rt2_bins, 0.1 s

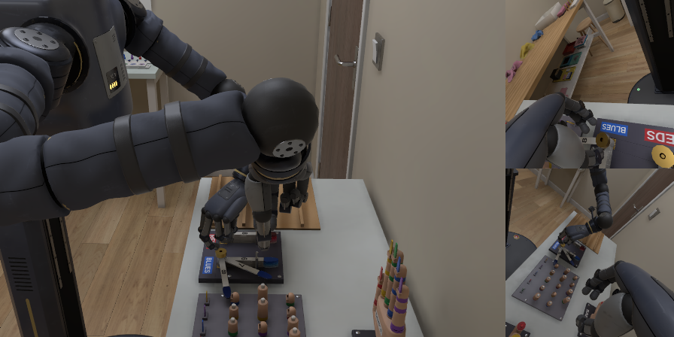R 432 -400 333, 0 0 -100, 0 100 0, 30, tips 15 25 124, 24 69 126, 6 70 126, -10 40 66, -22 39 59. L 329 -55 76, 0 0 -100, 74 68 0, 30, tips 14 -24 125, 23 -72 126, 6 -66 124, -10 -40 66, -21 -39 60. Camera 449 -951 699, -5 89 -45, 100 6 0

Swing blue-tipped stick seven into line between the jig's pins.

0 128 128 128 128 128 128 176 128 128 128 128 128 128 128 128 128 128 128 128 128 128 128 128 128 128 128 128 128 99 128 137 127 127 121 127 128 131 115 128 128 128 128 128 128
